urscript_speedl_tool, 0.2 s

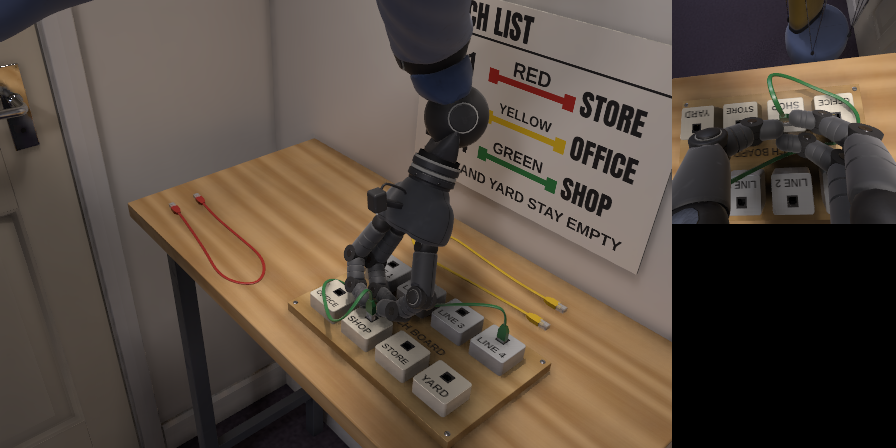R 58 555 635, -34 88 -33, -52 11 84, 0, tips 0 -12 160, 15 14 161, -15 1 156. Base. Camera 605, 0 55 83, 100 -1 0

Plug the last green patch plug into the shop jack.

speedl(in_tool([-0.008, 0.005, 0.009, 0.00, 0.00, 0.00]), a=5)
rq_move(255)
set_thumb([0.000, 0.000, 0.000])
set_index([0.000, 0.000, 0.000])
set_middle([0.000, 0.000, 0.000])
set_base([0.000, 0.000, 0.00])
